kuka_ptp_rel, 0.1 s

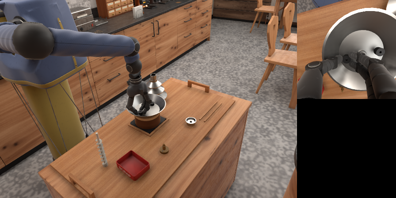R joints 103 22 -114 109 -68 4 112, 691 -20 133, 1 0 -100, 44 90 1, 18, tips 0 -23 176, 15 16 177, -15 18 179. Torso joints 717. Base. Camera 1296 -820 863, -47 69 -55, 85 51 -8

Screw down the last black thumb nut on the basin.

PTP_REL {A1 0.02, A2 -0.01, A3 0.02, A4 -0.06, A5 -0.02, A6 0.06, A7 -0.05}
GRIP(23.0)
SET_thumb({thumb_x 0.0, thumb_y -1.2, thumb_z -0.1})
SET_index({index_x 0.0, index_y 1.2, index_z 0.0})
